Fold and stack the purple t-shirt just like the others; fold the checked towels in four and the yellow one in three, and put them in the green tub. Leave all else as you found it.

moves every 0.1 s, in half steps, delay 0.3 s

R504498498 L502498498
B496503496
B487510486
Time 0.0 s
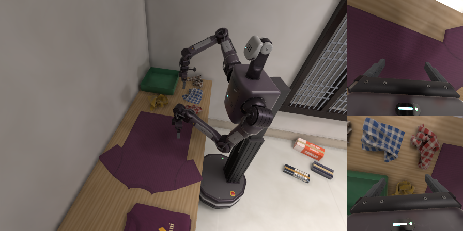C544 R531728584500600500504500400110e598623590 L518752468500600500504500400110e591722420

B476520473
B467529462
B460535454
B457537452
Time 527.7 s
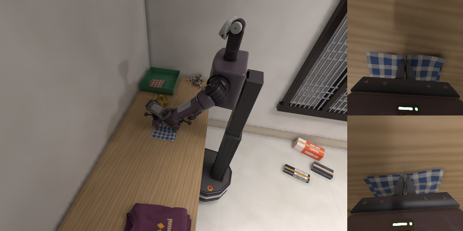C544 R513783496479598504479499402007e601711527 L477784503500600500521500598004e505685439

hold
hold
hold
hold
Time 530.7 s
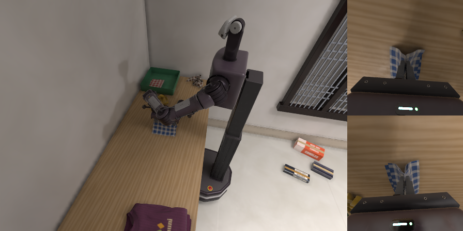C544 R512764496480598503481499402004e592712539 L476764503500600500519500598004e499678435

Re507498519
Re506498517
R503498501500500500500e507500515
Re506500517
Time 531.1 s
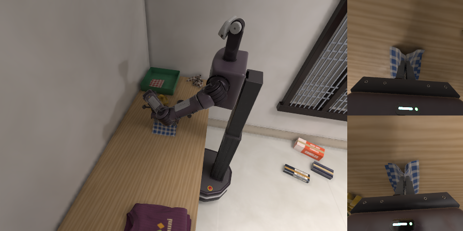C544 R512764496480598504481500402004e592712545 L476764503500600500519500598004e499678435

hold
Re506500506
R502496499 L502494499
R499490503 L500488500e492488505
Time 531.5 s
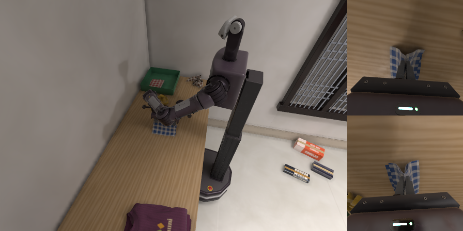C544 R512764496480598504481500402004e593712548 L476764503500600500519500598004e499678435

R497478502500498500500 L494478501500498500500e486476504
R492466505503496501500 L489466502502496499500e482468502
R487458510503494501500 L487458501502494499500e480464498
R486454511504492500500 L485454502503492501500e481464496
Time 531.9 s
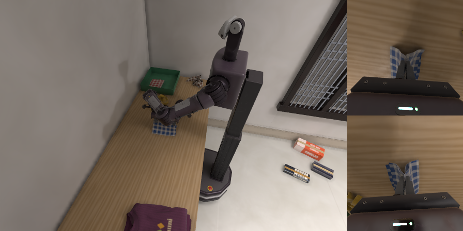C544 R511763496480598504481500402004e593711550 L475762503500600500519500598004e498676435

R485460514506488499500 L485460502504490500500e484466493
R483468518506486499500 L481468500506486499500e487468494
R483476522506484499500 L481474500506482499500e489470490
R481478526507480500500 L481478500509480499500e490474487
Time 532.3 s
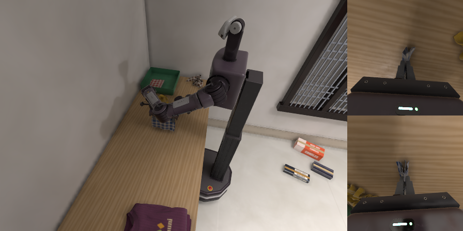C544 R508754498479598506486503401004e589711551 L472753504500600502514498599004e493668434

R481482531510476501500 L481482500510476501500e493476481
R482484535511472503500 L483482499510472501500
R479484539511470503500 L483484499511470503500
R478486540513468501500 L484486501513468501500
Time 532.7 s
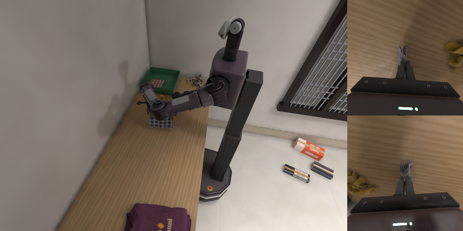C544 R503749504479598508500508400004e587710552 L467748503500600508500492600004e491662430

R474488542514466503500 L486486500514466503500
R473488543512466504500 L484486501512466504500
R470486542513466506500 L485486502513466506500
R467486542513468506500 L484486505513466506500
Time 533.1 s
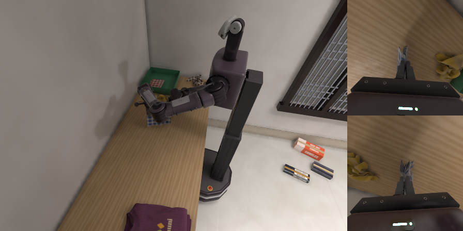C544 R498746512476596511524517404004e587710554 L463745503496598517476483596004e492662423

R464484541511468507500 L483484506511468507500
R463484539511470507500 L484484508511472507500
R459484540513472509500 L480482510513472509500
R456482539513472509500 L478484509511472510500
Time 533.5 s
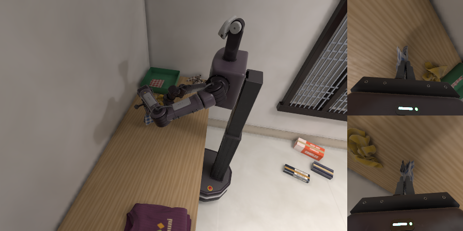C544 R491743521469594514546528416004e586709556 L459742504487596524453472584004e494664418

R454482540510472508500 L477484512510472508500
R452482540511472510500 L474482514511472510500
R447482540511474510500 L473480517509472511500
R444482542509474511500 L471482518509472511500
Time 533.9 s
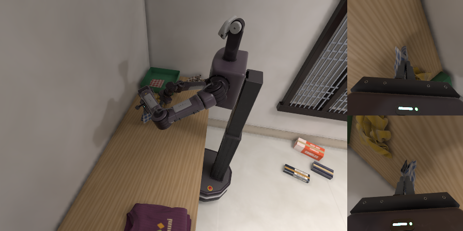C544 R481739530460591514562538431004e584708557 L454739506475593528439462569004e495665416

R443482541510474513500 L471482521508472514500
R440482540510474513500 L469482522508472514500
R437482542510474513500 L467482523508472514500
R436482540508474514500 L465482524507474515500
